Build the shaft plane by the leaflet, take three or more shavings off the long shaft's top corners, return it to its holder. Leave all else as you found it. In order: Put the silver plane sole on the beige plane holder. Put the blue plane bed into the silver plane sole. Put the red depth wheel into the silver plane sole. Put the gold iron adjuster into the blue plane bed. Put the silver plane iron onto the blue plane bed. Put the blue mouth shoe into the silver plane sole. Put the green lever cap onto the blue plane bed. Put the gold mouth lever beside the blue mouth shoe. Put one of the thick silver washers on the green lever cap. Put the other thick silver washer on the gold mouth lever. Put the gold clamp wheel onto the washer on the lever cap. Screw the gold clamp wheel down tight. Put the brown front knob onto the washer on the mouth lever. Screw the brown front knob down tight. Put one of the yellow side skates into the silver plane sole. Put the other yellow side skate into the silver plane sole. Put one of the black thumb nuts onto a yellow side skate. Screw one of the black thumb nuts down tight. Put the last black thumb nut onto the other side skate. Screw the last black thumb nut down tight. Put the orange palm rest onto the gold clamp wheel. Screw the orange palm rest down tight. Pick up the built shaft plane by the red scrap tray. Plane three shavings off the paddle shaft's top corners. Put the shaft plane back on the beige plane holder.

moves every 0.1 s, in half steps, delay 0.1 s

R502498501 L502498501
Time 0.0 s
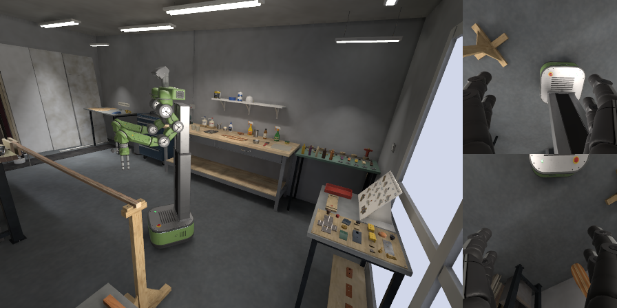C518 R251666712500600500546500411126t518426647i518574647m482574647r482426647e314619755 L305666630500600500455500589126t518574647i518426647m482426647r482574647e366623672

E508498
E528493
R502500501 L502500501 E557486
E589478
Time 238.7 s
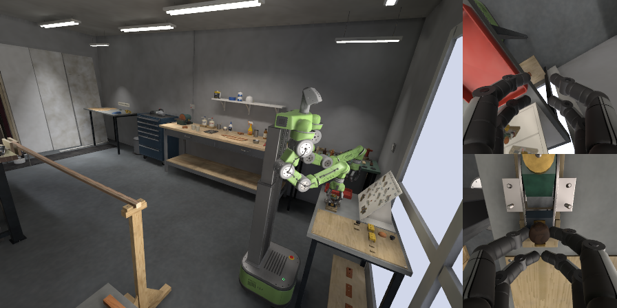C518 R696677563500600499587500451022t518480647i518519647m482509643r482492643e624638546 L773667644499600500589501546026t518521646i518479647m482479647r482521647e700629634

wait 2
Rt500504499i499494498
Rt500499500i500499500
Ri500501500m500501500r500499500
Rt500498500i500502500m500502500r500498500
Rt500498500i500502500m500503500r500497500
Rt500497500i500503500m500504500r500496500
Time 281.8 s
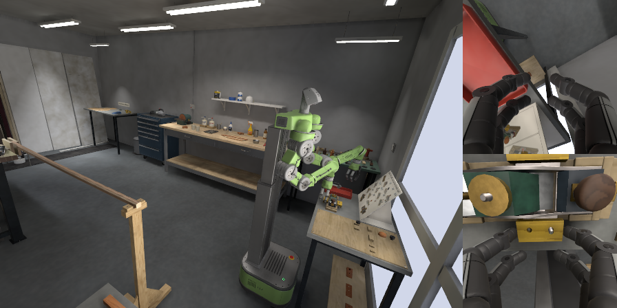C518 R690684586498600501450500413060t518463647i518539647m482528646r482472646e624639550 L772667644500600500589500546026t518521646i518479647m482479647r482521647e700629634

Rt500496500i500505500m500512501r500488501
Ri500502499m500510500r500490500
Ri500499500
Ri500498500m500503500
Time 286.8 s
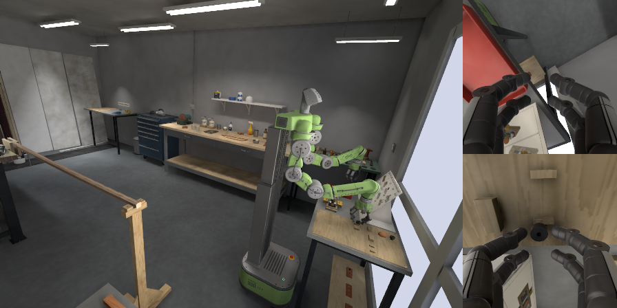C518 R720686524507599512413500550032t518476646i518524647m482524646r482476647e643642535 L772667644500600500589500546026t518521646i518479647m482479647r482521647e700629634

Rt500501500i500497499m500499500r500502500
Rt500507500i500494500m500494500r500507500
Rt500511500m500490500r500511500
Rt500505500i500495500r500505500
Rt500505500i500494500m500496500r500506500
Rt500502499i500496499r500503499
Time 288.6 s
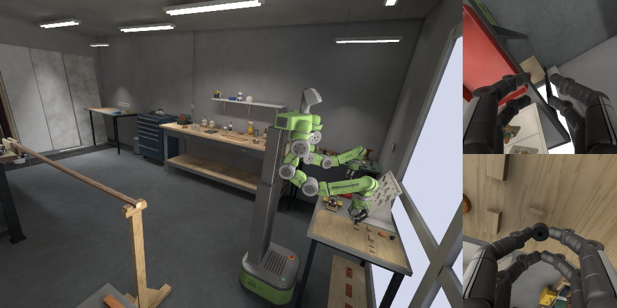C518 R707677514508599512401506513017t518484646i518518647m482507643r482495643e633638534 L772667644500600500589500546026t518521646i518479647m482479647r482521647e700629634

hold
hold
R500500500500500500500
hold
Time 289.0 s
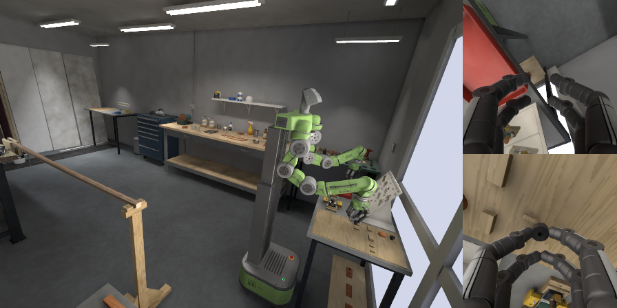C518 R704676512507599512400506504017t518484646i518518647m482507643r482495643e631637534 L772667644499600500589501546026t518521646i518479647m482479647r482521647e700629634

hold
R496490500e500490500 L497490499e502492499
R496476500e500474500 L497476499e502476499
R497464499e502462499 L497462499e502464499
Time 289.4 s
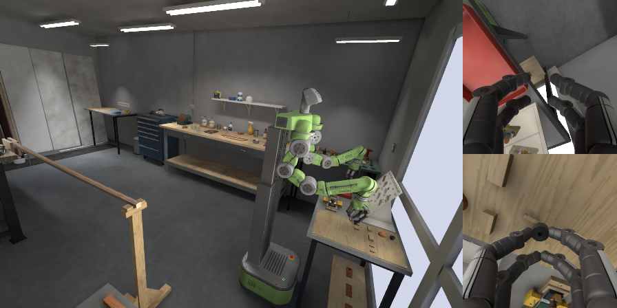C518 R704676512507599512400507503017t518484646i518518647m482507643r482495643e631636534 L772667644499600500589500546026t518521646i518479647m482479647r482521647e700629634

R497460499e502460499 L496458500e502460499
R497464499e502466499 L496464500e502466499
R497478499e502480499 L497478499e502480499
hold
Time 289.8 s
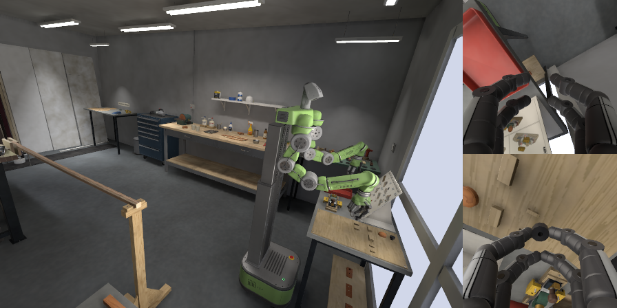C518 R704668512507599512400507503017t518484646i518518647m482507643r482495643e631628534 L772659644500600500589500546026t518521646i518479647m482479647r482521647e700620634

hold
hold
hold
R498500504
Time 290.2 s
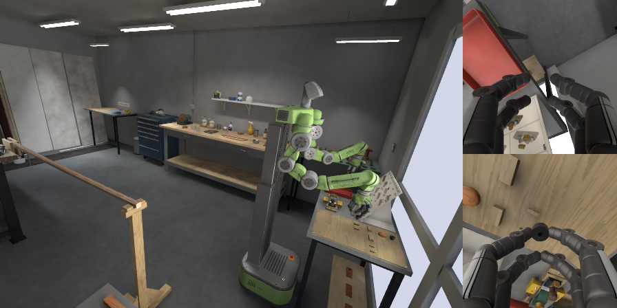C518 R704667512507599512400507503017t518484646i518518647m482507643r482495643e631627534 L773658644500600500589500546026t518521646i518479647m482479647r482521647e700620634

R500500523500494500500
R502502547501488502500
R504504571499484503500
R508506586499480503500
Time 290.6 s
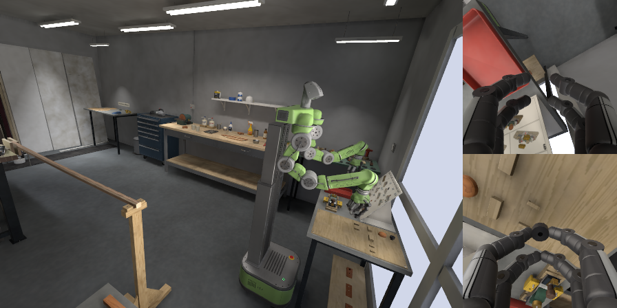C518 R704668517506599512400506499017t518484646i518518647m482507643r482495643e631627535 L772658644500600500589500546026t518521646i518479647m482479647r482521647e700620634

R507506593499478503500
R508506595501478502500
R507506593502478503500
R507506593502478503500
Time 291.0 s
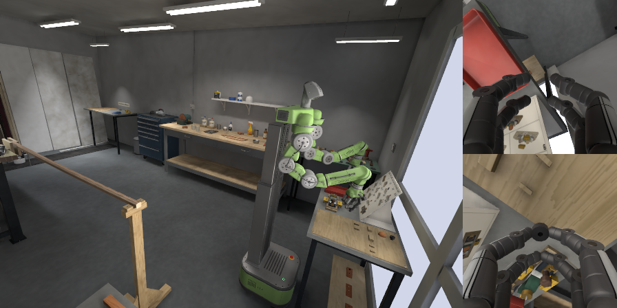C518 R706669537502599512401503483017t518484646i518518647m482507643r482495643e631628540 L772658644500600500589500546026t518521646i518479647m482479647r482521647e700620634

R507506593501478502500
R507506593502478503500
R507506593504478502500
R506506587503480501500
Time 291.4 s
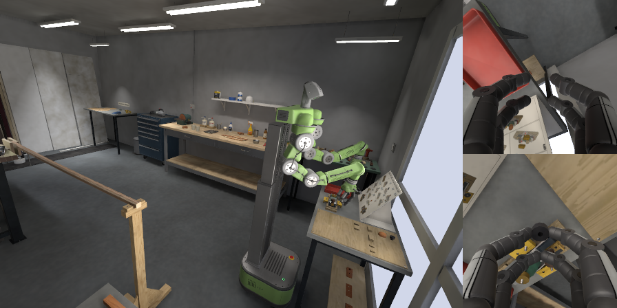C518 R708671558496599512406500467017t518484646i518518647m482507643r482495643e636628545 L772658644500600500589500546026t518521646i518479647m482479647r482521647e700620634

R504512563503486501500
R502518536503492501500
R499512514
hold
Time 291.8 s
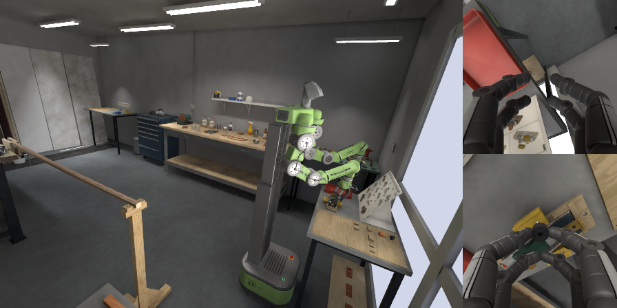C518 R710674572493599512410499456017t518484646i518518647m482507643r482495643e640629549 L773658644500600500589500546026t518521646i518479647m482479647r482521647e700620634

hold
hold
R500508500
R501514502
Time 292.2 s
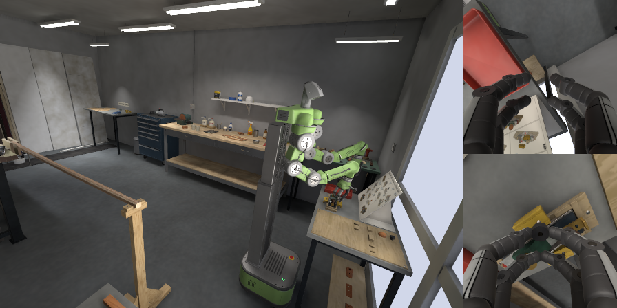C518 R709675572494599513410500456017t518484646i518518647m482507643r482495643e639629549 L772658644500600500589500546026t518521646i518479647m482479647r482521647e700620634

R498514501
R497514499
hold
hold
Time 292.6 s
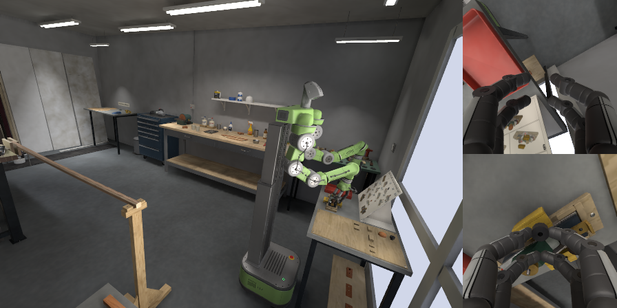C518 R710678573493599513410500456017t518484646i518518647m482507643r482495643e640630549 L773658644499600500589501546026t518521646i518479647m482479647r482521647e700620634

hold
R502500499503530505500
R506498499505560513500t500509497i500487495m500497499r500502499
R508498498504580519500i500487496m500498499
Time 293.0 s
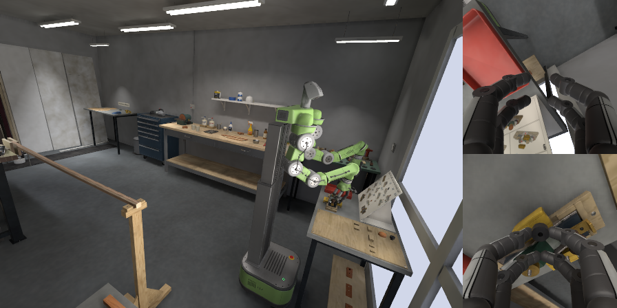C518 R710678573493599514407499464017t518485646i518518647m482507643r482495643e640631549 L772658644500600500589500546026t518521646i518479647m482479647r482521647e700620634

R510500497503590521500i500488496r500501500
R510502494500592523500t501509497
R509502492497592527500t501508497m500499500
R507504492493592527500
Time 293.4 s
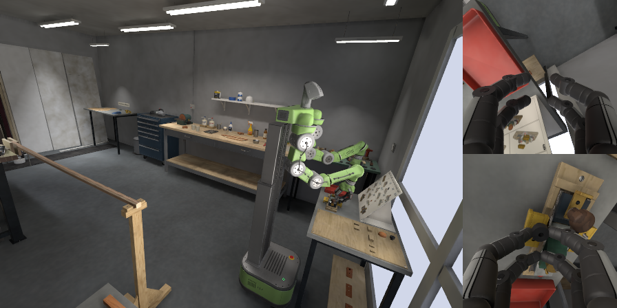C518 R713678573490597521405484527017t518485646i518518647m482508643r482494643e645632548 L773658644499600500589500546026t518521646i518479647m482479647r482521647e700620634

R505504493489592525500
R504504491483592519500t500507498
R501502490480592514500
R499502489477592513500
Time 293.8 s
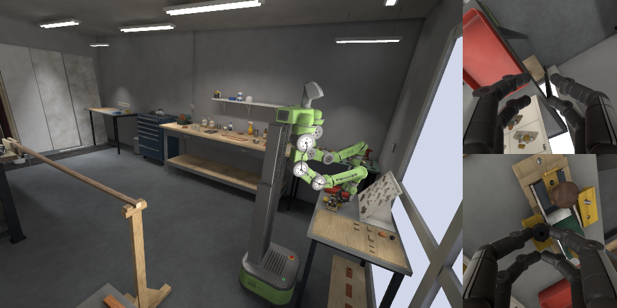C518 R716679570488597521448476582018t518485646i518519648m482508644r482494643e648634548 L773658644500600500589500546026t518521646i518479647m482479647r482521647e700620634

R497502490478592515500
R497502490480590514500
R494500490479590512500
R491500489477590513500
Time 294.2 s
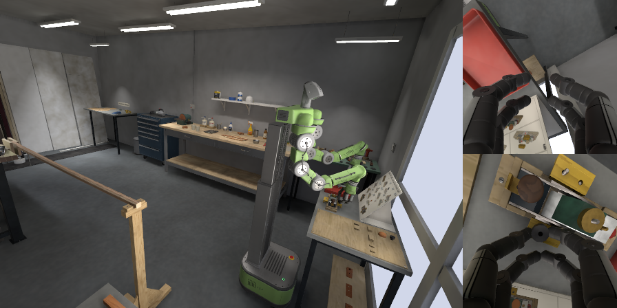C518 R716679568490599512515490598018t518484647i518517647m482508644r482494644e648636549 L772658644500600500589500546026t518521646i518479647m482479647r482521647e700620634

R490500490477590513500
R489498493477590513500
R489498493477592513500i500490497
R487498494477590513500
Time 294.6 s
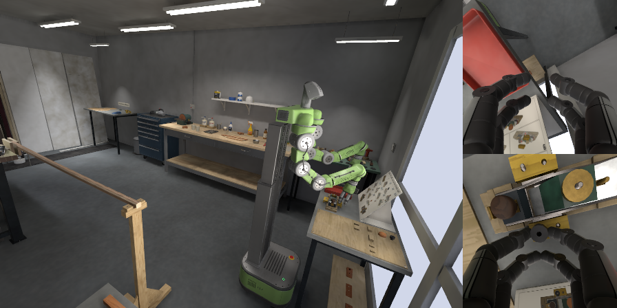C518 R715679565485599503574509566017t518483647i518516646m482508644r482494644e650635550 L773658644499600500589500546026t518521646i518479647m482479647r482521647e700620634

R484496496477588513500
R485496497479582512500t501510496i499492498
R488498500483568510500
R491498501491540505500
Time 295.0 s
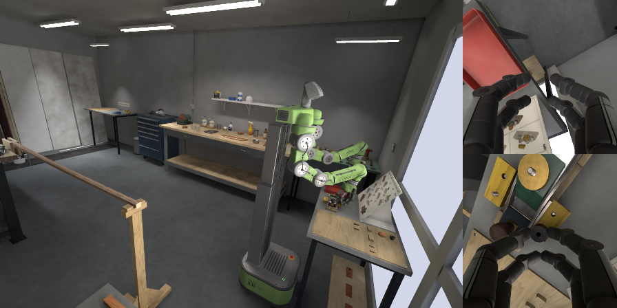C518 R712679564477597499597523504018t518483648i518516646m482508644r482494644e651629551 L772658644499600500589500546026t518521646i518479647m482479647r482521647e700620634

Re502454499
Re503456501
R497500499
Rt500508497i499494499r500501500
Rt500503499i500498500m500499500
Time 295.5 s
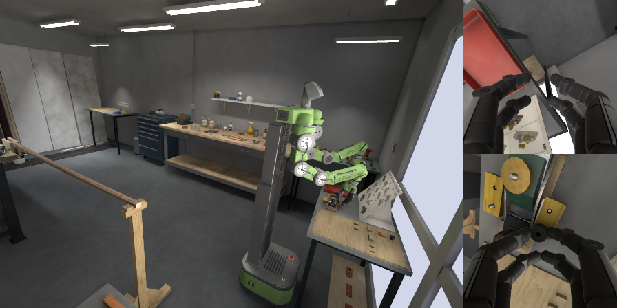C518 R711679564475597500596525486018t519482648i518516646m482508644r482494644e652627550 L772658644500600500589500546026t518521646i518479647m482479647r482521647e700620634

Rt500499500i500501500m500501500r500499500
Rt500499500i500501500m500502500
Rt500498500i500502500m500503500r500498500
R497500499498500501500t500498500i500502500m500503500r500497500
Rt500496499i500505500m500507501r500492501
R497498499500500500500t500498499i500505500m500508502r500489502
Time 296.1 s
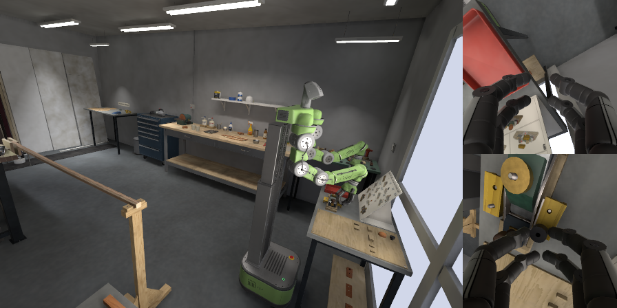C518 R711679564474597499596526486024t518479648i518519646m482511644r482491644e652627551 L773658644500600500589500546026t518521646i518479647m482479647r482521647e700620634

Ri500503500m500508502r500490502
Ri500500501m500506502r500493502
R497498499502494499500i500498500m500504501r500496501
R500498500509468495500t500501500r500497501
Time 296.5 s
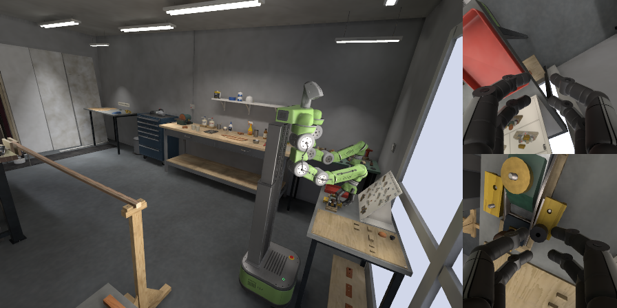C518 R711679564474597500596526487029t518478647i518523647m482520646r482481646e652627551 L772658644500600500589500546026t518521646i518479647m482479647r482521647e700620634

R504500500516436491500i500499500
R508500502521414488500
R511500503524402486500
R510500506526398485500
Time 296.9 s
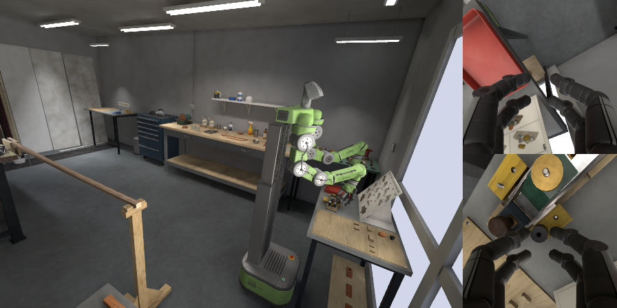C518 R713679565481598501590517539027t518479647i518522647m482521647r482479647e650628550 L772658644500600500589500546026t518521646i518479647m482479647r482521647e700620634

R508498509526396485500
R506496510526396485500
R502498512526396485500
R500498512526396485500
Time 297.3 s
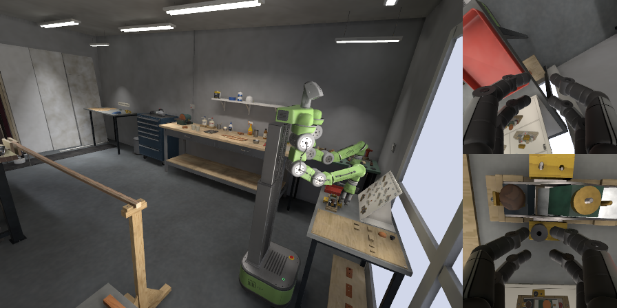C518 R716679567489599509535496593027t518479647i518522647m482521647r482479647e648628549 L772658644499600500589500546026t518521646i518479647m482479647r482521647e700620634

R498496513526398485500
R495496512528398484500
R491496512526396485500
R490496510526396485500
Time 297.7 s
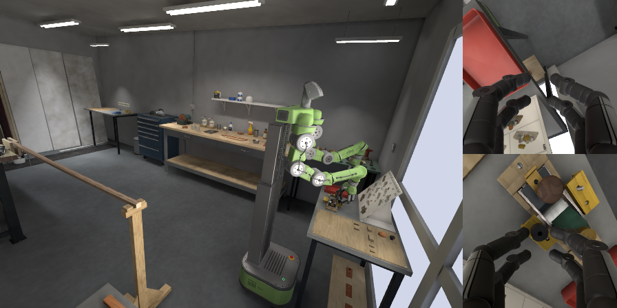C518 R716678570489597520458477588027t518479647i518521647m482521647r482479647e647627548 L772658644500600500589500546026t518521646i518479647m482479647r482521647e700620634

R489496509526396485500
R487496505526396485500
R484496504526396485500
R482496501526396485500
